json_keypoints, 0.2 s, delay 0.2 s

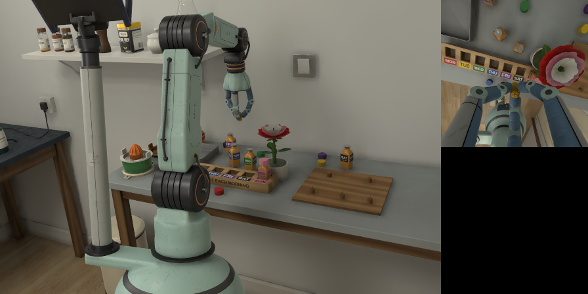R 423 -28 240, 3 0 -100, -43 -90 -2, 10, tips 0 -12 145, 12 7 146, -11 7 146. Base. Camera -973 -440 702, 88 31 -37, 30 -95 -7
{"arm": {"points": [418.9, -28.7, 360.0, 429.5, -14.4, 240.4, 416.6, -41.7, 239.8], "thumb": [0.0, -12.3, 145.3], "index": [11.6, 7.2, 145.6], "middle": [-11.5, 6.7, 145.7]}, "base": [0.0, 0.0, 0.000]}

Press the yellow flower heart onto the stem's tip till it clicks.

{"arm": {"points": [443.9, -108.9, 367.3, 452.7, -96.7, 247.2, 437.3, -123.5, 247.4], "thumb": [0.0, 8.0, 133.5], "index": [-14.2, -7.8, 125.7], "middle": [14.6, -8.3, 125.7]}, "base": [-0.1, -0.2, 0.000]}
